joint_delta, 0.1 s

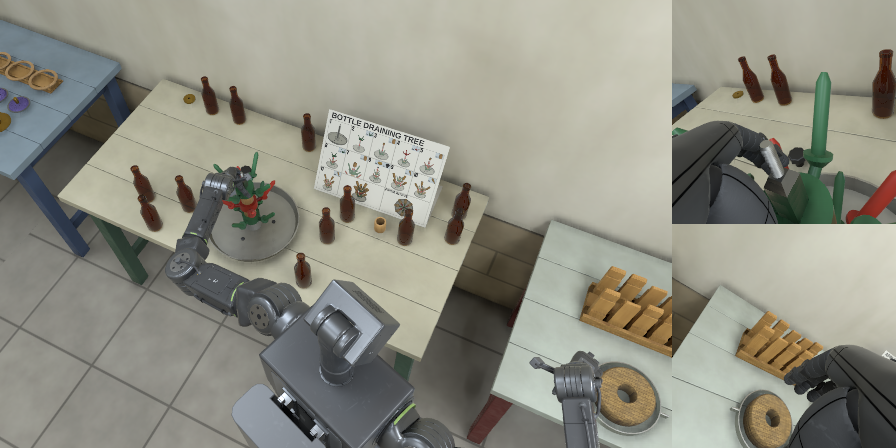R joints 138 86 -124 129 76 -72 45, 439 -329 436, 0 0 -100, 100 0 0, 81, tips 13 -10 103, 18 89 104, 3 90 105, -11 90 102, -24 88 86. L joints -33 61 39 74 60 -43 46, 363 724 227, 38 -16 -91, -38 -92 0, 71, tips 12 3 104, 19 -80 106, 5 -81 106, -8 -34 49, -19 -35 44. Torso joints 797. Base. Camera -216 -280 1727, 38 39 -84, 70 -71 -1

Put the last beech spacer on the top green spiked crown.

L453496599535514441476510t500508498i501492499m500491499r500500503l501502505 B500500500
